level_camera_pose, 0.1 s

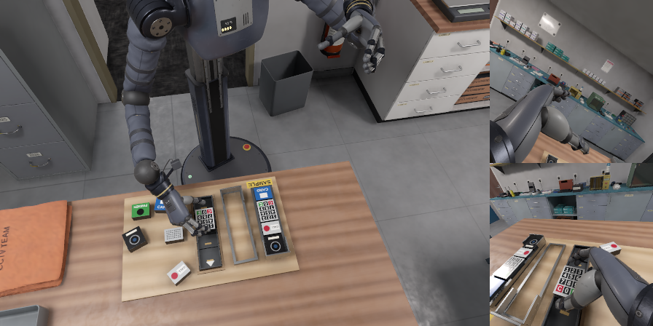R -120 944 412, 66 74 12, 17 0 -99, 82, tips 15 -2 125, 24 95 125, 6 95 125, -10 40 66, -22 39 60. L 223 458 589, -68 23 -70, -66 24 72, 96, tips 15 12 123, 21 -106 124, 4 -106 125, -13 -107 122, -28 -104 102. Camera 1011, 1 84 54, 100 -1 0
R470736353566574512517500401082t500500500i500500500m500500500r500500500l500500500 L556615397432523430434524572096t500500500i500500500m500500500r500500500l500500500

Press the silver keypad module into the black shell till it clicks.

R470736353560579510517500401072t500508500i500492500m500492500
